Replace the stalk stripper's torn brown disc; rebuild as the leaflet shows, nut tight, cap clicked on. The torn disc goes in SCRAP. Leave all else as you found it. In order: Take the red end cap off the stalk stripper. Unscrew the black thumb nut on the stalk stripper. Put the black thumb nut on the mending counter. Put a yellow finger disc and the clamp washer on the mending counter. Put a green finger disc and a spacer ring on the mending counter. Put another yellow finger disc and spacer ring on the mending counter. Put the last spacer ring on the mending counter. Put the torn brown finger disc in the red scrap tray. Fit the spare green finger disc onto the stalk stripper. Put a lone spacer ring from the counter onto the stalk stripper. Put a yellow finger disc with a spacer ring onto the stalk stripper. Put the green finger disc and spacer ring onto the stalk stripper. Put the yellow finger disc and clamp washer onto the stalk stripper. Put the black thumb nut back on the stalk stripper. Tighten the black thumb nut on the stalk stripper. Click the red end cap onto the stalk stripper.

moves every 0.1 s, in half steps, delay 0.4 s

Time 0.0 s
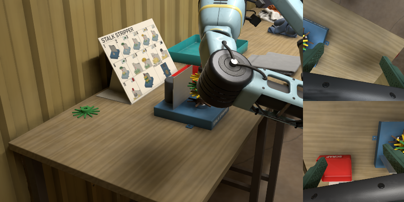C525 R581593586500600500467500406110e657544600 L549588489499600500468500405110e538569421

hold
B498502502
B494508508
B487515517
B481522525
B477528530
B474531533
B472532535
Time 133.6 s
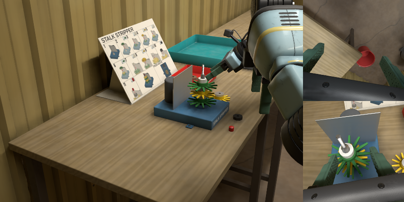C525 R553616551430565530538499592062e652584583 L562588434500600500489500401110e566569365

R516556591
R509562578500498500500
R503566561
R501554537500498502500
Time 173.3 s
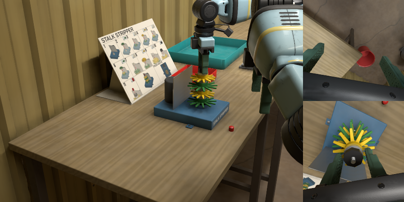C525 R545611548500600500520500402045e620559566 L562588434499600500489500401110e566569366

R500500500500380498500
R500500500500380500500
R500500500500380500500
R500500500500380500500e495516505
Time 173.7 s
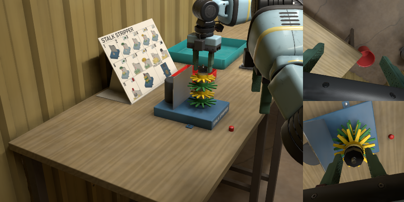C525 R545611548500600500589500454045e620562567 L562588434499600500489500401110e566569366

R500500500500382500500
R500500500500406500500
R500500500500436500460
R500500500500468500460
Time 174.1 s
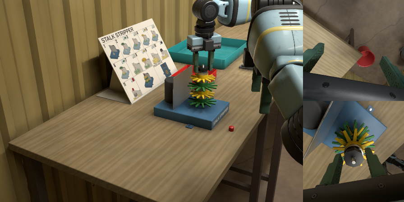C525 R545611548500600500592500540045e619564568 L563588434499600500489500401110e566569366

R500500500500490500464
hold
R500500500500504500500
R500500500500540500500
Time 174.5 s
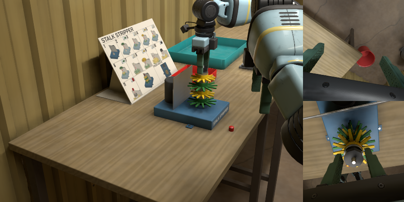C525 R545611548500600500545500589036e619566569 L563588434499600500489500401110e566569366

R500500500500586500500
R500500500500612500500
R500500498500618500500e501494498
R500500498500620500500
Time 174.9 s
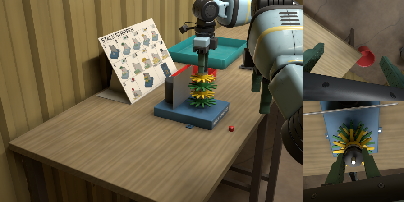C525 R545611548500600500541500591033e619567569 L563588434499600500489500401110e566569366

R500500498500620500500
R500500500500620502500
R500500500500620502500
R500500500502620501500e501492498
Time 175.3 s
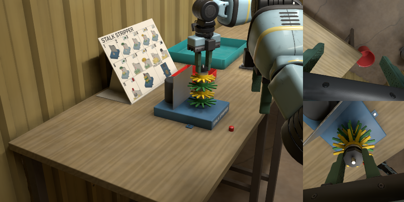C525 R545611548500600500592500540033e619565568 L563588434499600500489500401110e566569366

R498500499502620500500
R498500499502620501500
R498500500502620501500
R498500500502620501500
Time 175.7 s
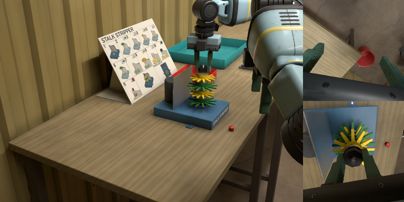C525 R545611548500600500589500454033e620562567 L562588434499600500489500401110e566569366

R498500500502620500500
R498500500502620500500
R498500500502620500500e500486492
R498500500502618500500
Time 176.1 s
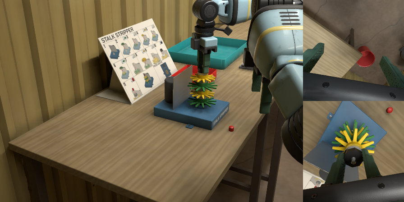C525 R545611548500600499520499402033e620560566 L563588434499600500489500401110e566569366

R498500500502618500500
R498500500502620500500
R500500500502620500500
R500500500501620498500
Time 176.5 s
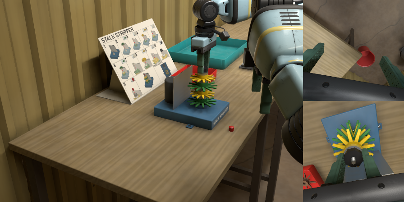C525 R545612548500600499437499423033e621556565 L563588434499600500489500401110e566569366

R500500500501618498500
R500500500502618500500
R500500500500618500500
R500500500500594500500
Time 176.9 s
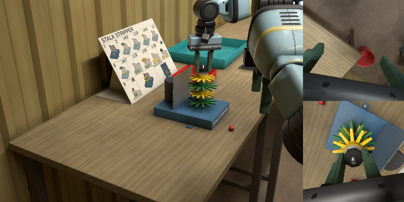C525 R545612548499600500400499500033e621552562 L563588434499600500489500401110e566569366

R500500500500562500500
R500500500500534500500
hold
hold
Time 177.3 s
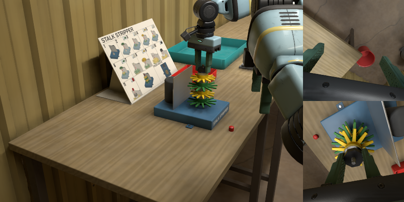C525 R545612548500600500436500577033e621547559 L562588434499600500489500401110e566569366

R500500500500500500514
R500500500500500500512
hold
hold
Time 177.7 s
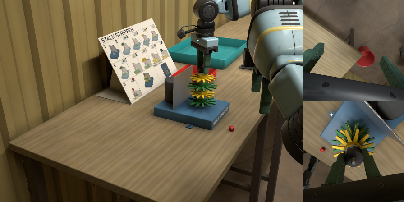C525 R545612548500600500461500592033e621546557 L562588434499600500489500401110e566569366

R500500500500498500500
R500500500500462500500
R500500500500416500500
R500500502500392498500
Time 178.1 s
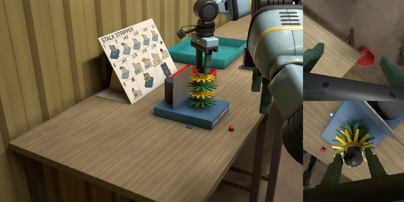C525 R545612548500600500461500592045e621546557 L563588434499600500489500401110e566569366

R500500502500386498500
R500500500500384500500
R500502500500384500500
R500500500500384500500
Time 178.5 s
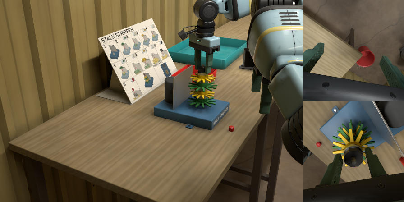C525 R545612548500600500436500577045e621547559 L563588434499600500489500401110e566569366

R500500500500384500500
R500500498500386498500
R500502500500386498500e495524512
R500500500500386500500
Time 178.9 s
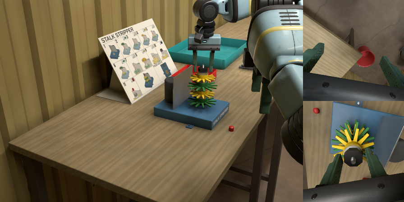C525 R545612548500600500400500503045e621552562 L563588434499600500489500401110e566569366

R500500500500384500500
R500500500500384500500
R500500500500386498500
R500500500500410498500
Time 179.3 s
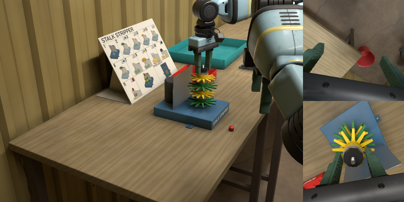C525 R545612548500600500432500426045e620556564 L563588434499600500489500401110e566569366

R500500500500442500460
R500500500500470500460
R500500500500488500460
R500500500500498500490
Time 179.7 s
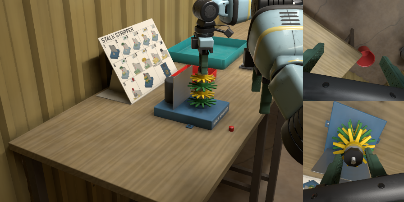C525 R545612548500600500511500401045e620559566 L563588434499600500489500401110e566569366

R500500500500502500490
R500500500500526500490
R500500500500554500500
R500500500500572500500
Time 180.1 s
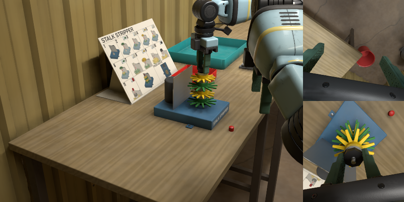C525 R545612548500600500539500408033e620560566 L563588434499600500489500401110e566569366

R500500500500576502500e502496500
R500500500500576502500
R500500500500574500500
R500500500500576500500
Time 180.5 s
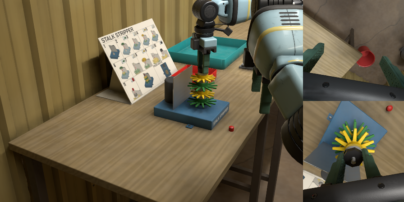C525 R545612548500600500521500402033e620559566 L563588434499600500489500401110e566569366

R500500500500576502500
R500500500500576502500
R500502500500576500500
R500502500502576500500
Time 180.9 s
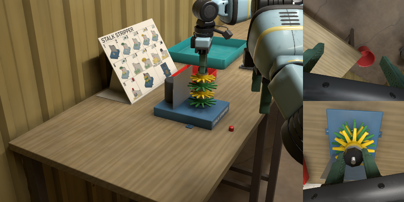C525 R545612548500600500467500406033e620558565 L563588434499600500489500401110e566569366

R500502500502574501500
R500502500502560500500
R500500500500542500500
R500500500500524500500
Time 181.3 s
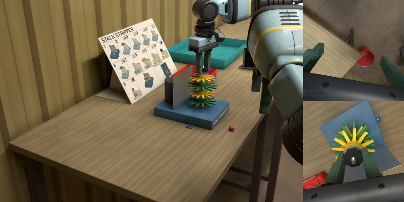C525 R545612548500600500423500437033e620556564 L563588434499600500489500401110e566569366

hold
hold
R500500500500530500500
R500500500502556500500
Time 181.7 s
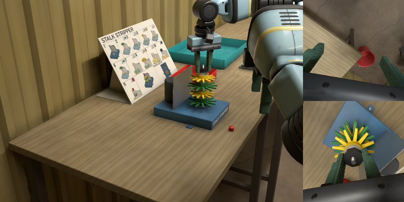C525 R545612548500600500404500474033e621554563 L563588434499600500489500401110e566569366

R500500500502566500500e501494496
R500500500502564500500
R500500500500552500500
R500500500500536500500
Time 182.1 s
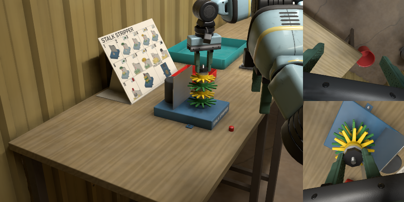C525 R545612548500600500401500484033e621553563 L563588434499600500489500401110e566569366

R500500500502520500500
hold
hold
R500500500500506502514
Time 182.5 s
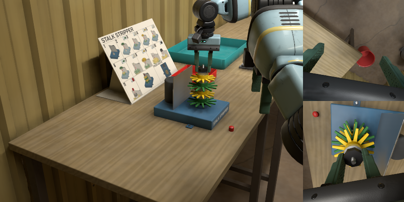C525 R545612548500600500403500524033e621552562 L562588434499600500489500401110e566569366

R500500500500506502512
hold
hold
R500498500500500500509
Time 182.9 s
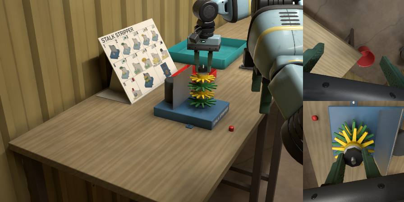C525 R545612548501600500405501531033e621551561 L562588434499600500489500401110e566569366

R500486500
R500472498
R502458493
R513456484500498500497
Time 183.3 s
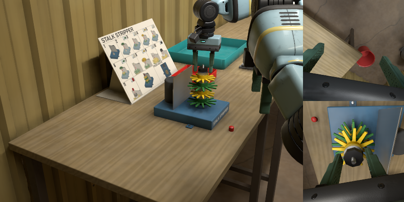C525 R545612548500600500406500533045e621551562 L563588434499600500489500401110e566569366

R532478461500496500500
R549508438500494500494
R556538428500490500500
R556560428500488498494
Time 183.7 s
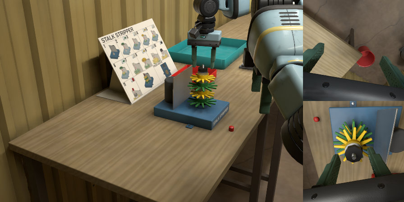C525 R545606547500600500406500533054e622549561 L562588434499600500489500401110e566569366

R550578436500488498500
R546588443500488498500
R538596453498488500500
R532600461498488500500e480526509
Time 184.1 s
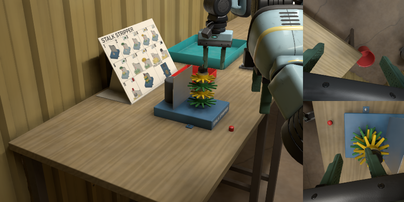C525 R555607536499600500404499528045e627547562 L563588434499600500489500401110e566569366

R526600471500488500500e473530507
R517592479500490500500e469526499
R509570487
R505542495498498500500
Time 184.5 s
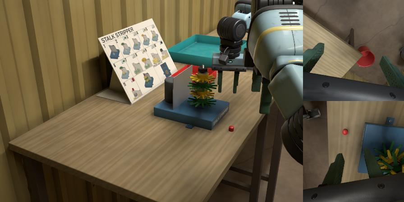C525 R564625524500600501402500520039e627549563 L563588434499600500489500401110e566569366

R502520500498498500500
hold
hold
hold
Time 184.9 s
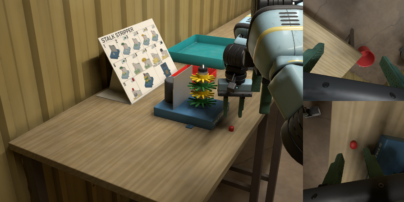C525 R568644519500600501401500513039e621555563 L562588434499600500489500401110e566569366

R500512500
R500526500
R500538500
R498540500
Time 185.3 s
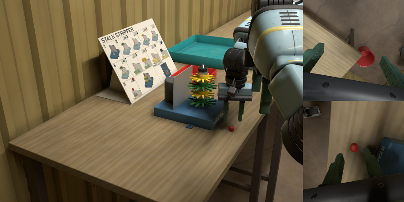C525 R569647519500600500401500512039e620556564 L563588434499600500489500401110e566569366

R500534500
R500524500
R500514500
hold
